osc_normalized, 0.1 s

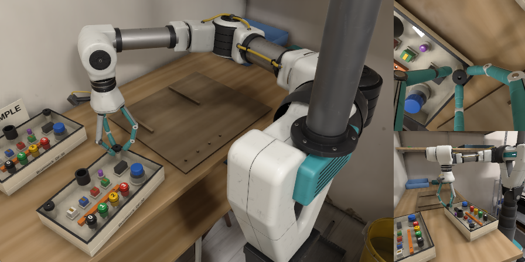R 521 34 69, 0 0 -100, 37 -93 0, 29, tips 0 -21 199, 18 11 199, -18 10 200. Base. Camera -127 376 711, 54 -55 -64, -71 -70 0

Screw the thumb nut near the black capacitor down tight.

[0.000, 0.000, 0.000, 0.000, 0.000, 0.331, 0.67, 0.000, 0.000, 0.000, 0.000, 0.000, 0.000, 0.000, 0.000, 0.000, 0.000, 0.000, 0.000]
